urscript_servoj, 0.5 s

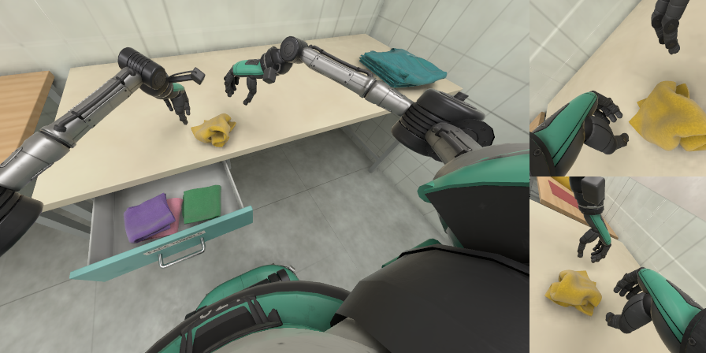R joints 74 49 -64 81 94 -43 -27, 653 -175 926, 21 21 -96, 67 68 29, 40, tips 15 19 124, 21 74 126, 4 75 125, -12 75 122, -28 77 109. L joints 77 12 -66 64 42 -66 36, 674 2 878, 0 0 -100, -97 23 0, 30, tips 15 -25 125, 21 -69 125, 4 -69 125, -12 -70 122, -28 -72 109. Torso joints 227. Base. Head -23 49. Camera 132 -31 1265, 49 -26 -83, -39 -92 6
servoj([1.2874, 0.8559, -1.1192, 1.4121, 1.6461, -0.7558, -0.4660]) # right
rq_move(148) # right
set_thumb([0.015, 0.019, 0.124]) # right
set_index([0.021, 0.074, 0.126]) # right
set_middle([0.004, 0.075, 0.125]) # right
set_ring([-0.012, 0.075, 0.122]) # right
set_little([-0.028, 0.077, 0.109]) # right
servoj([1.3417, 0.2101, -1.1519, 1.1087, 0.7316, -1.1457, 0.6205]) # left
rq_move(176) # left
set_thumb([0.015, -0.025, 0.125]) # left
set_index([0.021, -0.069, 0.125]) # left
set_middle([0.004, -0.069, 0.125]) # left
set_ring([-0.012, -0.070, 0.122]) # left
set_little([-0.028, -0.072, 0.109]) # left
set_torso([0.227])
set_base([0.000, 0.000, 0.0000])
set_head([-0.3999, 0.8486])

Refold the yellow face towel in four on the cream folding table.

set_ring([-0.013, 0.075, 0.122]) # right
servoj([1.3269, 0.1529, -1.1678, 1.0297, 0.6793, -1.1185, 0.6801]) # left
rq_move(174) # left
set_thumb([0.015, -0.024, 0.124]) # left
set_middle([0.004, -0.070, 0.125]) # left
